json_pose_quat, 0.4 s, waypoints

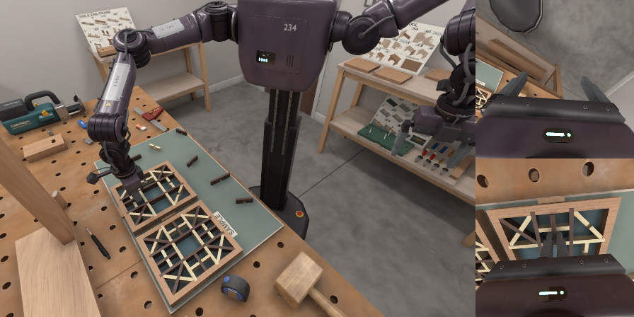R 559 -334 47, 0 0 -100, -50 -87 0, 7. L 329 433 291, 0 0 -100, 0 100 0, 110. Base. Camera 906 192 702, -67 -29 -68, -38 92 -2
{"right": {"position": [0.559, -0.334, 0.047], "rotation": [0.000, 0.967, -0.256, 0.000], "gripper": 0.007}, "left": {"position": [0.329, 0.433, 0.291], "rotation": [0.001, 0.000, -1.000, 0.001], "gripper": 0.110}, "base": [0.000, 0.000, 0.000]}

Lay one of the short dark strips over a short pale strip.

{"right": {"position": [0.559, -0.334, 0.035], "rotation": [0.000, 0.967, -0.256, 0.001], "gripper": 0.000}, "left": {"rotation": [0.001, 0.000, -1.000, 0.000]}}
